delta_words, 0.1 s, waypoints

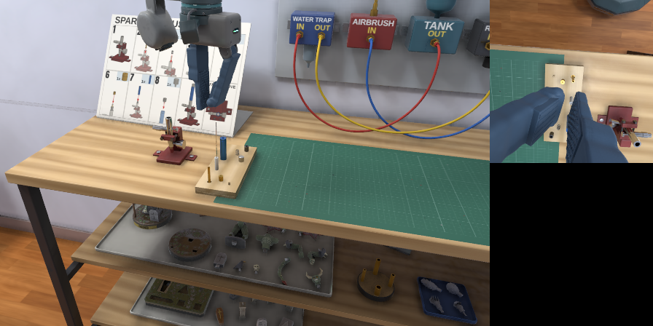R -66 224 610, 0 100 0, -90 0 44, 10. Camera 417, 1 50 87, 100 -1 0

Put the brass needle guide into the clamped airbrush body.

R left 3 down 60 away 9 tipaway 0 open 1
